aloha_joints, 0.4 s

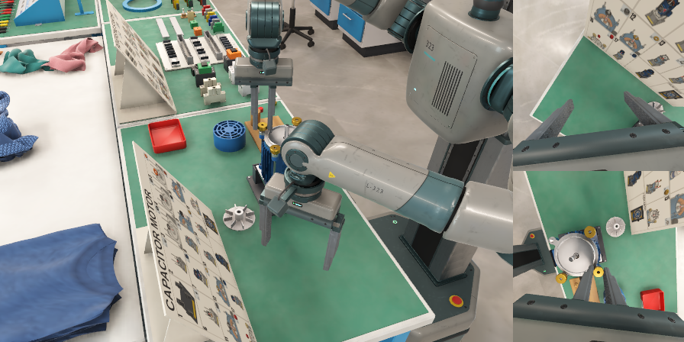R joints 118 19 -109 97 115 -78 1, 586 -44 1022, 1 1 -100, 94 -34 0, 24. L joints 97 47 -91 97 95 -93 -85, 631 292 949, 1 0 -100, 71 -71 1, 122. Torso joints 635. Base. Camera 878 768 1621, -24 -71 -66, -95 32 0
[1.690, 0.816, -1.585, 1.693, 1.655, -1.624, -1.480, 0.95, 2.053, 0.337, -1.897, 1.692, 2.003, -1.370, 0.018, 0.19, 0.635, 0.000, 0.000, 0.000]

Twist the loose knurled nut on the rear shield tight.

[1.690, 0.817, -1.585, 1.693, 1.655, -1.624, -1.480, 0.95, 2.174, 0.286, -2.080, 1.687, 2.142, -1.236, 1.096, 0.15, 0.635, 0.000, 0.000, 0.000]
